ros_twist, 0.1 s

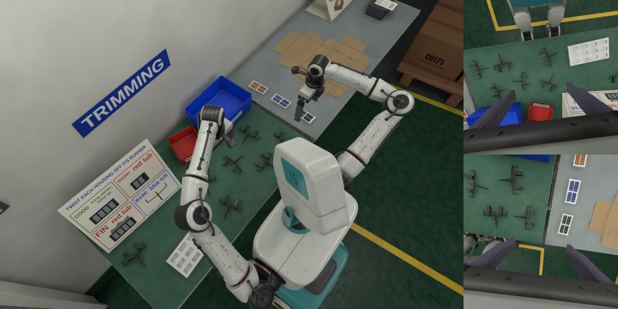R 324 -491 1026, 0 0 -100, 0 -100 0, 128. L 438 -46 1115, 0 0 -100, 0 100 0, 128. Base. Camera 22 319 2141, 33 -34 -88, -77 -63 -4

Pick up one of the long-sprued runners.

right_twist: {linear: {x: -0.022, y: 0.015, z: -0.050}, angular: {x: 0.07, y: 0.10, z: -0.09}}
right_gripper: {position: 0.128}
left_twist: {linear: {x: 0.000, y: 0.000, z: 0.000}, angular: {x: 0.00, y: 0.00, z: 0.00}}
left_gripper: {position: 0.128}
cmd_vel: {linear: {x: 0.000, y: 0.000}, angular: {z: 0.00}}
